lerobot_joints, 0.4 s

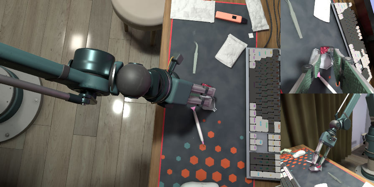R joints -44 39 137 10 47 102, 762 759 58, 40 57 -72, 74 26 62, 36. Torso joints 19. Camera 775 505 914, -15 12 -98, 61 79 0
{"j1.pos": -43.9, "j2.pos": 39.2, "j3.pos": 136.9, "j4.pos": 10.4, "j5.pos": 47.2, "j6.pos": 101.9, "grip.pos": 22, "t1.pos": 18.7}

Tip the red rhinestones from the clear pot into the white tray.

{"j1.pos": -40.6, "j2.pos": 40.3, "j3.pos": 139.8, "j4.pos": 26.3, "j5.pos": 45.5, "j6.pos": 98.9, "grip.pos": 21, "t1.pos": 18.7}
